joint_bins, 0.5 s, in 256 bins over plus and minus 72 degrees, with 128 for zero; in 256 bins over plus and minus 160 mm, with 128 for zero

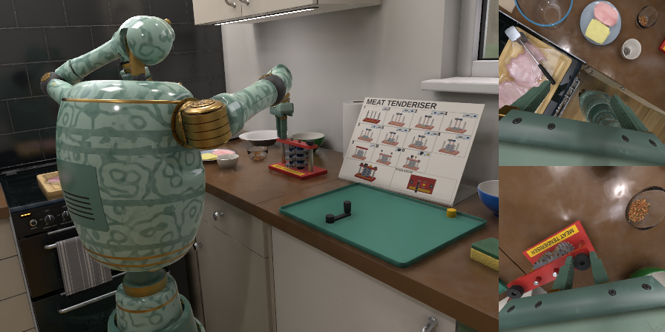R joints 107 -1 -101 34 -112 112 32, 629 -64 128, 0 0 -100, 55 83 0, 29. L joints 166 77 -116 131 159 -127 99, 336 330 284, 29 0 -96, 0 -100 0, 110. Torso joints 319. Base. Camera -626 -937 446, 74 61 -27, 62 -78 -6

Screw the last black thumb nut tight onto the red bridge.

126 127 132 125 122 131 232 44 128 128 128 128 128 128 128 255 128 128 128 128
